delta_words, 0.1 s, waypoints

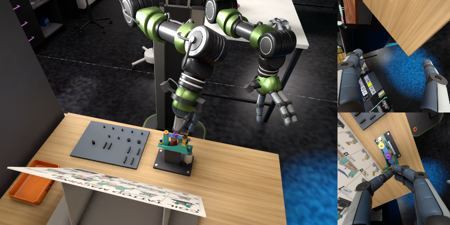R 53 479 402, 4 100 4, 60 -6 79, 0, tips 0 -10 145, 12 5 145, -12 8 146. L 343 525 480, 20 72 -66, -21 69 69, 126, tips 0 75 145, 12 -74 147, -12 -74 147. Base. Camera 1533, 1 72 69, 100 -1 0

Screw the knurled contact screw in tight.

R left 1 down 1 away 1 cw 38 tipleft 1t500507497i500497499m500494498 L right 0 tipaway 0i500500500m500500500 B500500500
